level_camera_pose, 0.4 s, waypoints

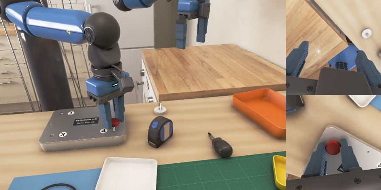R -88 306 447, 0 100 0, -71 0 -71, 29. L 148 166 668, 0 100 0, -74 0 -67, 94. Base. Camera 371, -2 47 88, 100 4 0
R478576362500600500429500429029 L537541417500600500426500433094 B500500500

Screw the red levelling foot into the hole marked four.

R478576362500600500411500454023
